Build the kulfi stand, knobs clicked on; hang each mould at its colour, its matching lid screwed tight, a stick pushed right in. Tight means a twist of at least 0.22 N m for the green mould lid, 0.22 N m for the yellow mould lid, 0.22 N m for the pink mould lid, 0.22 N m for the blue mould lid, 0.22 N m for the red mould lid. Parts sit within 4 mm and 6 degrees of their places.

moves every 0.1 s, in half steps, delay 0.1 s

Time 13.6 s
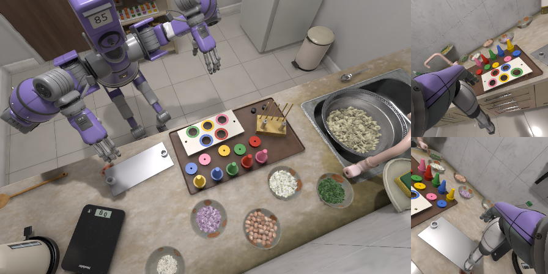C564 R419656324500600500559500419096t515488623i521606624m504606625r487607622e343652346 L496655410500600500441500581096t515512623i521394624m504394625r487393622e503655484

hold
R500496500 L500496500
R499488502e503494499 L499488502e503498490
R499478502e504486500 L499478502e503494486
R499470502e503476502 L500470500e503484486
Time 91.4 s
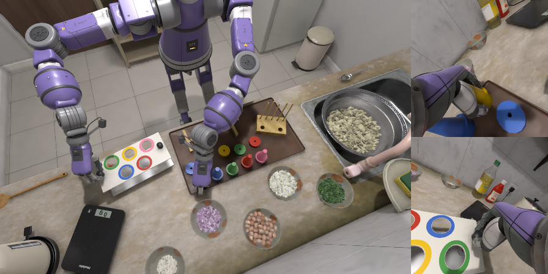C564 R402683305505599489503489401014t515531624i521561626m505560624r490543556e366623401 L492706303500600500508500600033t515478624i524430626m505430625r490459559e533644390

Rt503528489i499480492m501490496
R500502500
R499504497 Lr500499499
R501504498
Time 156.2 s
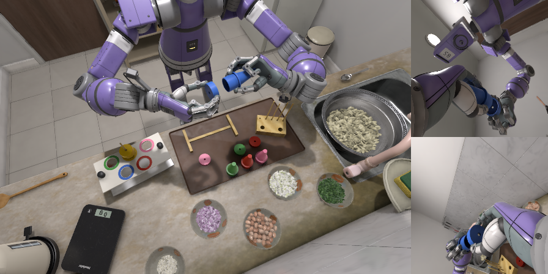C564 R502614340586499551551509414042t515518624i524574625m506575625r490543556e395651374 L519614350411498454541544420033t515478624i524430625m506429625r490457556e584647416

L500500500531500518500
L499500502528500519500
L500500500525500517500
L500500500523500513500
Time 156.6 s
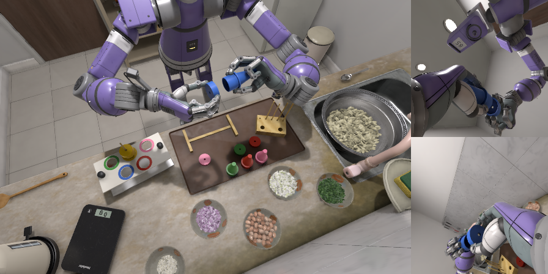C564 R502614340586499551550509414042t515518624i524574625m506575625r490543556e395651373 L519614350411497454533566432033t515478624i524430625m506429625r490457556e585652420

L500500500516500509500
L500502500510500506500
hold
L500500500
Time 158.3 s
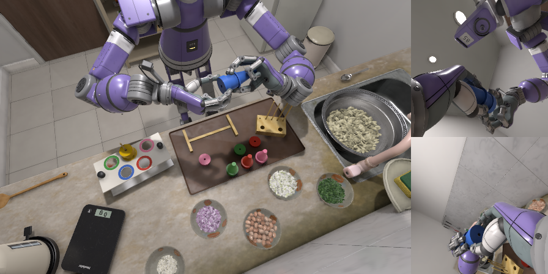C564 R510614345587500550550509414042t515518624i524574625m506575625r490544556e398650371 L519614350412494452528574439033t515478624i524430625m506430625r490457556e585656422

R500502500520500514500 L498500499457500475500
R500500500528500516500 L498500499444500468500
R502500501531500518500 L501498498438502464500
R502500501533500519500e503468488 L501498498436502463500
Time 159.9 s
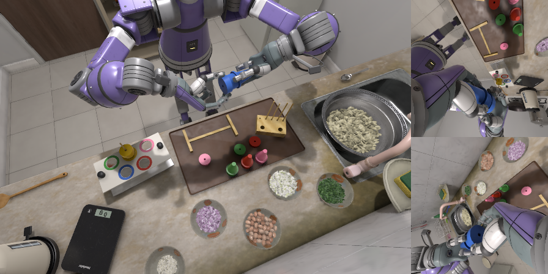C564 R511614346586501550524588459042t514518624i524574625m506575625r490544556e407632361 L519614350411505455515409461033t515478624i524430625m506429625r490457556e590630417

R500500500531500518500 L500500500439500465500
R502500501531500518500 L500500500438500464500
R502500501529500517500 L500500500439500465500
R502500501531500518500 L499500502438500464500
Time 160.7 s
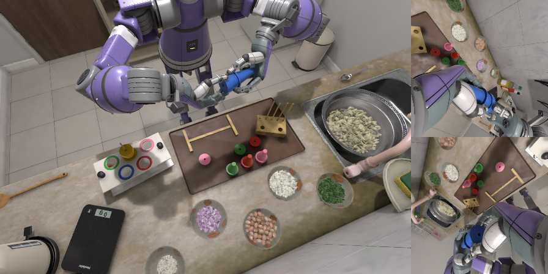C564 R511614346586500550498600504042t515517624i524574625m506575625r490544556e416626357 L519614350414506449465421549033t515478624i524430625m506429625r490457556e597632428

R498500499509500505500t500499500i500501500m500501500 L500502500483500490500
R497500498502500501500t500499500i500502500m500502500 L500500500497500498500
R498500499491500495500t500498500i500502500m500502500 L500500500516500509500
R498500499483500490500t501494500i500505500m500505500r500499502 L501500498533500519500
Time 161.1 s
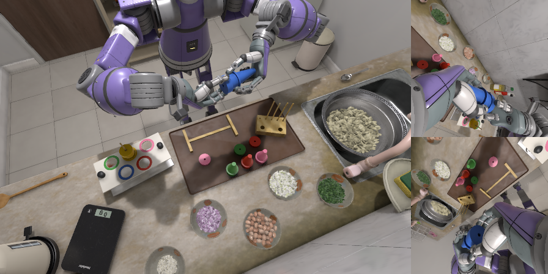C564 R511614346586500550493599512047t514515624i524577625m506577625r490544556e418625357 L519614350415506448458433561033t515478624i524430625m506429625r490457556e598633431

R498500499474502485500t501493500i500508500m500508500r500499505 L501500498552500530500
R500500500467500481500t501495500i500505500m500506500r500499505 L500500500568500539500
R500500500462500478500t501498500m500502500r500499505 L500500500575500543500
R500502500464500479500r500499505 L501500498573500542500
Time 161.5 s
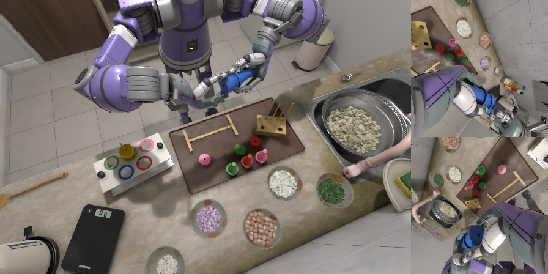C564 R511614345587500550504600493060t515509624i524584625m506585626r490542560e414627358 L519614350413506450475408531033t514478624i524430625m506429625r490457556e596631426

R500500500464500479500t500501500r500499504 L501500498576500544500
R500500500464500479500r500499503 L498500499575500543500
R500500500462502478500 L498500499575500543500
R500500500464502479500 L500500500573500542500
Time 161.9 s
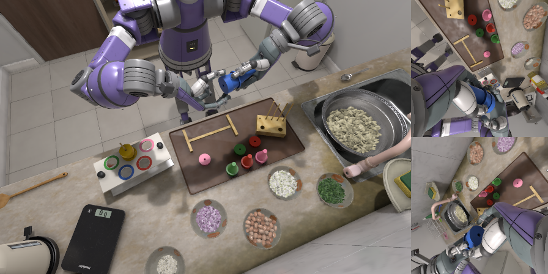C564 R511614345587500550519592466060t515509624i524584625m506584626r490541565e408631360 L519614350412505454507403476033t514478624i524430625m506429625r490457556e591630419

R500500500462500478500 L500502500576500544500t503471491
R500500500465500477500 L500502500575500543500
R500502500465500477500e477520517 L498502499575500543500
R500500500464500479500 L500500500572500544500
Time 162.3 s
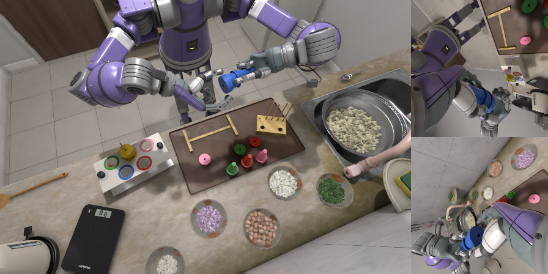C564 R511614345587500550533575442060t515509624i524584625m506584626r490541566e403636363 L519614350410502456533438429033t515478624i524430625m506429625r490457556e587633414

R500500500464500479500 L500502500572500544500
R501502498462500478500t500503500i500497500m500497500 L500504500575500543500
R501500498464500479500t500505500i500495500m500495500 L500500500573500542500
R500500500465500477500t500505500i500495500m500495500 L499500502572500544500
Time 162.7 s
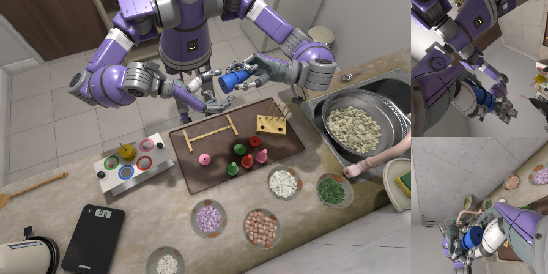C564 R511614345587500550543549424058t515510624i524583625m506584626r490541566e399641367 L519614350410498456545497410033t515478624i524430625m506429625r490457556e584641413

R500500500465500477500t500504500i500495500m500495500 L499502502574500545500e505550531
R502500501465500480500t500499500i500495500m500495500 L499500502572500544500
R502500501471502483500i500495500m500494500 L500500500559500534500
R500502500480500486500i500495500m500495500 L500500500542500524500
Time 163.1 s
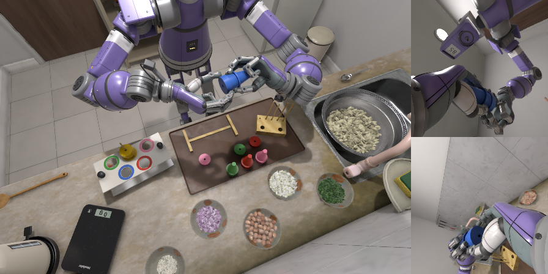C564 R511614345587500550549520415048t516513625i524577625m506577626r490541566e398647369 L519614350412495453536557426033t515478624i524430625m506429625r490457556e585652419

R500502500489500491500i500498500m500494500 L500500500522500515500
R500500500497500498500t500506500i499497500m500497499
Rt500519497i499492498m500493497r500500498
Rt501530494i499486497m500488495r500500497
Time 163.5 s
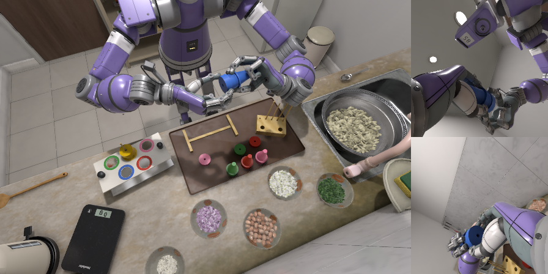C564 R511614345587500549549508413046t516512625i524574626m506572626r490541566e398650371 L519614350412494453528574439033t515478624i524430625m506429625r490457556e585655422

Rt502531493i499484496m500485495
Rt502532492i498482496m500483494r500500497
R500498500503500502500t503540487i497477494m499478492r500500497 L500500500493500496500t505462485i498519494m499521491
R500500500509500505500t504543485i497476493m499478491 L500500500481500489500t505460484i498520494m499522491
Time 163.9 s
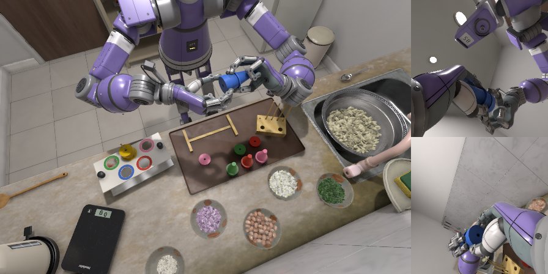C564 R511614345587500549549509413042t515515624i524573625m506572625r490541562e398650371 L519614350412493452528574439033t515478624i524430625m506429625r490457556e585655422

R502500501517500510500t504536490i497481495m500482494r500500497 L500500500465500480500t505460483
R502500501526500515500t504531492i498483496m500484495 L500500500451500469500
R501500498529500517500r500501497 L498500499442500464500
R501500498531500518500m500484494 L498500499438500464500
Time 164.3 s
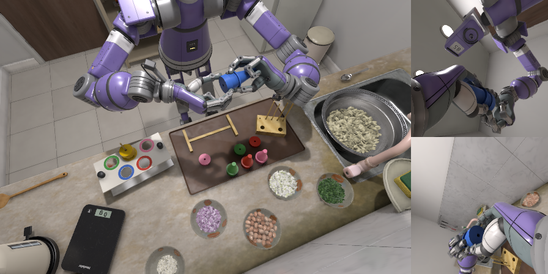C564 R512614345587500549548523415042t514515624i524572625m506572625r490541559e398647369 L519614350411494454537552423032t516477624i525430625m506430625r490457556e584651418

R500500500531500518500t505535491m500483494e503468488 L500500500438500464500
R502500501531502518500t506539489i497481495m500481493r500501499 L500498500439498462500
R502500501531502518500t506541487i497480494m500480492 L500498500439498462500
R502500501531500518500t506543486i497479494r500501499 L500498500439500462500
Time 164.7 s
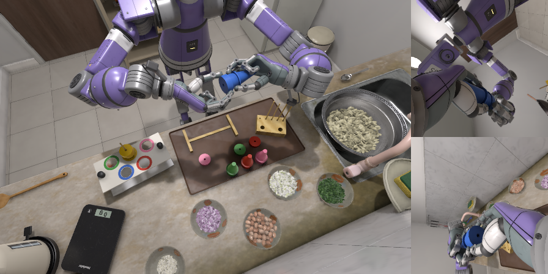C564 R512614345587499549543548424042t514515624i525572626m506571625r490542557e399641367 L519614350410497456544501410032t517477624i525430625m506430625r490457556e584642413

R500500500530500520500t506545484i497477493m499479491 L498500499439500462500
R500498500530500520500 L498500499438500464500
R502498501531500518500 L499498502438500464500
R502500501531500518500 L501498503439500462500
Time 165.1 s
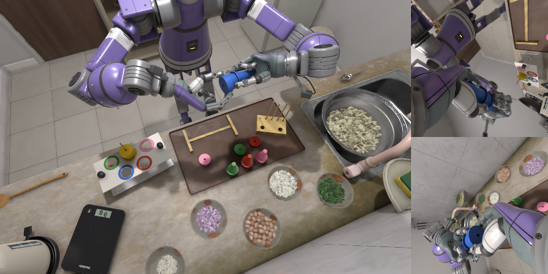C564 R511614345587500549535570438041t514516624i525572626m505571625r490543556e402637364 L519614350410500456538449422032t517477624i525430625m506430625r490457556e586635413

R502500501531500518500 L499500502439500462500t502461483i496521493
R501500498531500518500 L499500502438500464500
R501498498531500518500 L499500502439500465500
R501498498530500520500 L499498502438500464500
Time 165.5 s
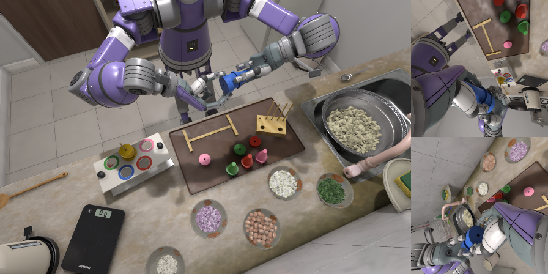C564 R512615346587500550525586456041t514516624i525572626m504571625r490543556e406633361 L519614350411504455518412456032t517477624i524430625m506430625r490457556e589631416

R500500500530500520500t507544484 L499500502438500464500
R500500500529502517500 L499500502439498465500e522494531
R503500499531502518500 L499500502439498465500
R502500501531500518500t506540487i496478493m501480492 L498500503439500465500
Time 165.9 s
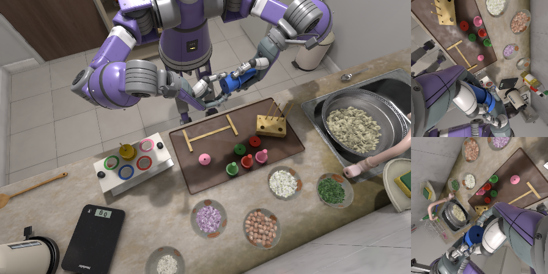C564 R512614346587500549513597478041t516516624i525572626m504571625r490543556e410630359 L519614350412506452493400501032t517477624i523430625m506430625r490457556e593629422

R502500501531500518500t505542486i496477493 L498502503438500464500t501461484
R501500498531500518500t505544485i496476492m501479492 L499502502438500464500
R501500498528500516500 L498500503446500469500
R500500500521500512500 L496500502458500476500
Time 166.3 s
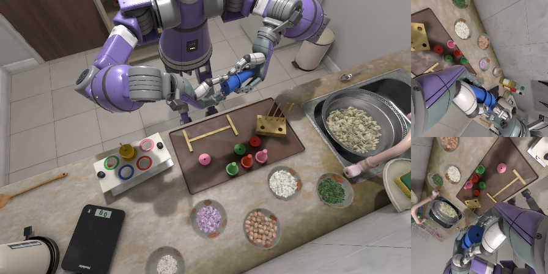C564 R512614346587500549499600501041t517515624i523573626m505571625r490543556e416627357 L519614350414506449467417545032t517477624i523430625m506430625r490457556e597631428

R500500500512500507500 L496500502474500485500
R501500498505500503500 L496502502487502495500
L499502502497502501500t500461484m500522490
hold
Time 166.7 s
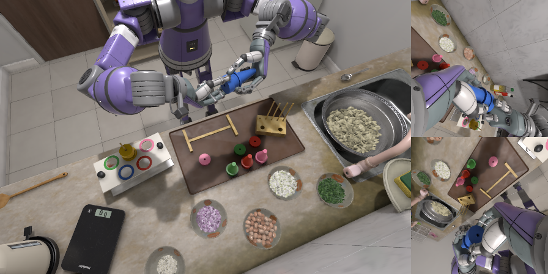C564 R512614346587500550493599512041t517515624i523573626m506571625r490543556e418626357 L519614350415506448457434562032t517477624i523430625m506430625r490457556e598633431

hold
R499500497t501523495i499487497m500489496
R499500497500500500500t500499500i500499500m500499500 L497502501499500502500
R499500497i500501500m500501500
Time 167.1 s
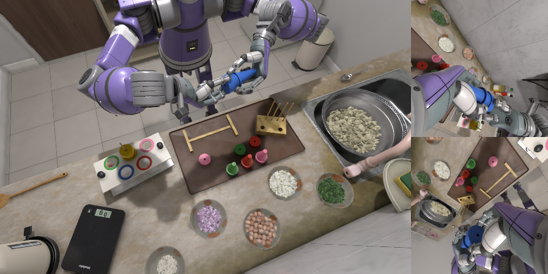C564 R512614346587501550493599512042t517515624i523573626m506571625r490543556e418625356 L519614350415506448457434562032t515477624i524430625m507429625r490457556e598633431

Rt501499500i499502500m500501500 L499502502503500502500
R501500498492502493500t501499500i499502500m500502500 L499500502517500510500
R500500500484500488500t499510499i500495499m501496499r500497510 L497500501535500520500
R498500499474500485500t500527495i500486497m501487496r500498508 L498500499554500531500
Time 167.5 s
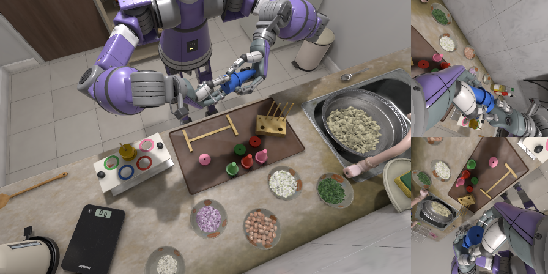C564 R512614346587500549494599510047t517513624i523576626m505574626r490543556e418626357 L519614350415506448459430559032t513476623i524431625m507429625r490457556e598633430

R501500498465500480500t502541488i499479495m500480493r500500503 L498502499568500539500t506462485i498520494
R501500498462500478500t504544484i498477493m499477491r500500497e469510510 L500500500575502543500
R500500500464500479500t505544484r500500497 L500500500573502542500
R500500500471500483500m500477491r500500497 L498498499561500535500t507462485
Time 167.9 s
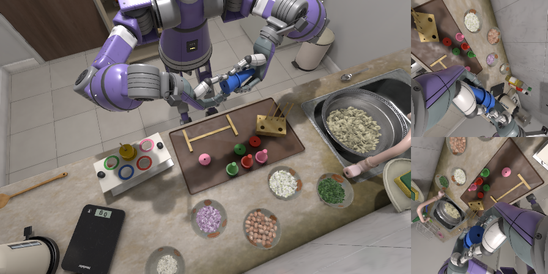C564 R512614346587500550508599487041t515517624i524573625m505573625r490541561e412628358 L519614350413506451482404520031t512476623i525431625m507429625r490457556e595630424

R500500500479500488500i497477493r500501497 L497498501542500524500
R501500498487502495500 L497500501523500513500
R503502499 Lt508462484m498524489
Rr500501498 L499500502
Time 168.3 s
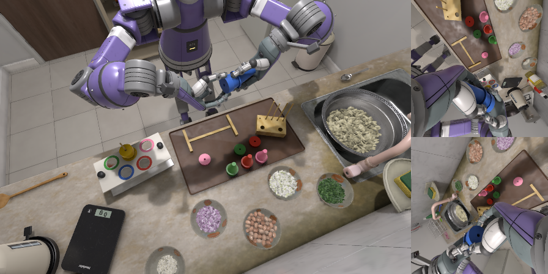C564 R511614346587499549518594470041t517517624i523573625m505573625r490541558e409630360 L519614350412505453502401486032t513476623i526431625m508428626r490457556e592630420

L499500502501500498500
hold
R500502500501500503500 L498500499498500496500
R502502501506500506500 L498500499489500491500
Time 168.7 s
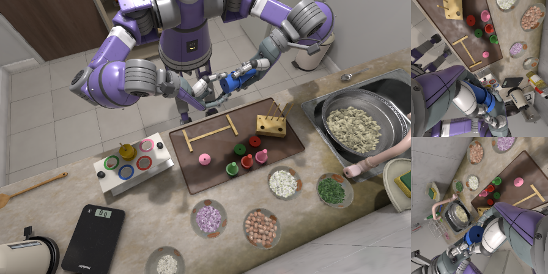C564 R512614346587499549518594470041t517517624i523573625m505573625r490542556e409630360 L519614350412505453502401485032t515476623i526430625m508429625r490457556e592630420

R503502499513500510500 L497500501477500484500
R503502502520500514500 L499500502459500474500t505461484i496521493
R503502502525500517500 L500500500449500468500
R502500501528500519500 L498500499443500467500e516498528
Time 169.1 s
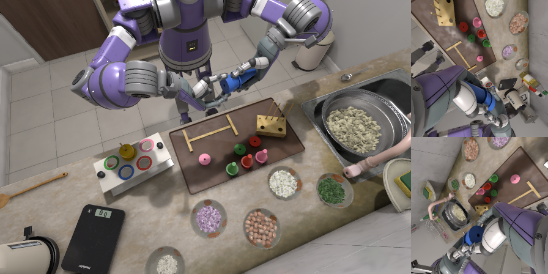C564 R512614346587499549513597478041t517517624i523573625m505573625r490542556e410629359 L519614350412506452492400502032t516476624i525430625m508429625r490457556e593630422

R502500501528500519500 L497500501441500466500
R502500504528500519500 L499500502444500465500
R502502504528500519500 L499500502447500467500
R502500501522500515500 L497498501457500475500
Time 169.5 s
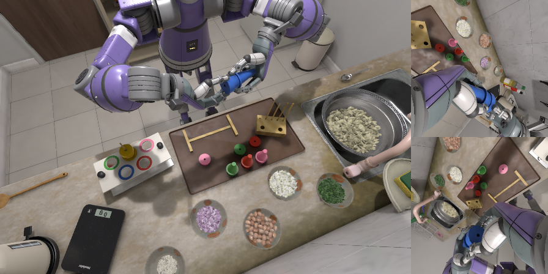C564 R512614346587499549501600499041t517517624i523573625m505573625r490542556e415627357 L519614350414506450469415543032t516476624i525430625m508429625r490457556e597631428

R502500501516500512500 L498498499467500481500
L498498499481500489500
hold
R501502503502500501500
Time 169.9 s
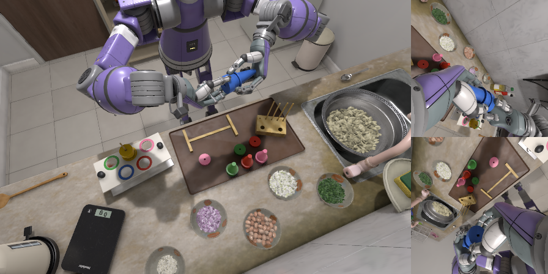C564 R512614346587500549494599511041t517517625i523573625m505572625r490542556e418625357 L519614350415506448458433562032t516476624i525430625m507429625r490457556e598633431

hold
R502502501t501534490i498483496m501484494r500501500
Rt500512498i499494499m500494498r500501500
Rt500499500i500501500m500501500r500499500 L500500500502500501500
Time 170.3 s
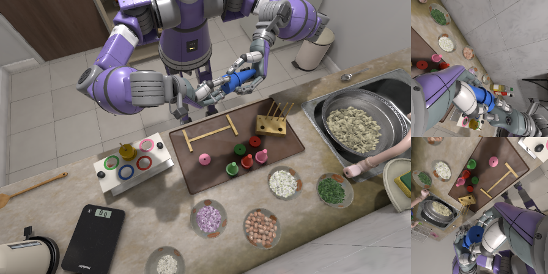C564 R512614346587500549494599512041t517517625i523573625m505572625r490543556e418625357 L519614350415506448458434562032t516476624i525430625m507429625r490457556e598633431

Rt500499500r500499500
R500500500t500499500i500502500m500502500 L498500499503500502500
R500500500493500496500t500499500i500502500m500502500 L498500499516500509500
R500500500483500490500t498509499i500497500m501497499r500498510 L498500499533500519500
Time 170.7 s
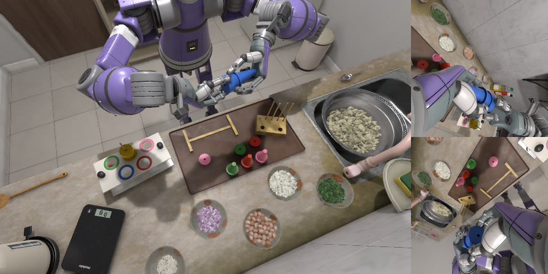C564 R512614346587500549493599512046t517513625i523575625m505574625r490542556e418625357 L519614350415506448458433561032t516476624i525430625m507429625r490457556e598633431

R500500500472498484500t500526495i499488498m501488497r500498508 L500500500552500530500
R498500499467500481500t502541488i498480496m501481494r500500503 L501500498568500539500
R498500499464500479500t503544484i498478494m500478492r500500497 L501500498573500542500
R500500500464500479500t503544484i498478494m500477491r500500497 L500500500573500542500
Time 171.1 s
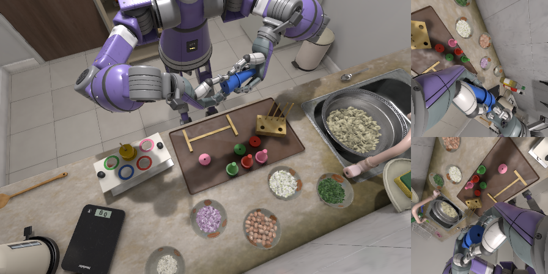C564 R512614346587500549504600494042t517517624i523574625m506574625r490540563e414627358 L519614350414506450475409532032t516477624i525430625m507429625r490457556e596630426

R500500500471500483500r500500497 L500498500561500535500
R500500500479500488500t503540486i498479494m500478492r500501497 L500498500542502524500
Rt502532491i498483496m500482494 L500498500523502513500
R500502500496500500500t502534490r500501498 Lt506462484i496522493
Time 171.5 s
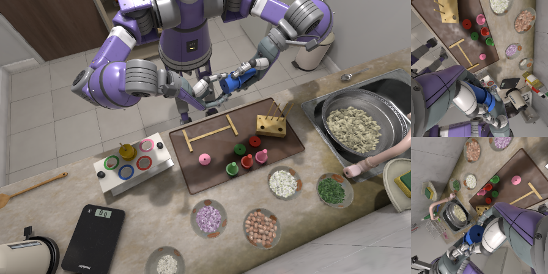C564 R512614346587500550516595472041t517517624i524574625m506574625r490541558e410631360 L519614350412505453500401488032t516476624i525430625m508429625r490457556e592629420

Rt503538487i497481495m499480493
Rt503542485i497479494m499478492r500501499
Rt503544484i497478494r500501499 L500500500498500499500
R500500500507500504500 L500500500488500493500
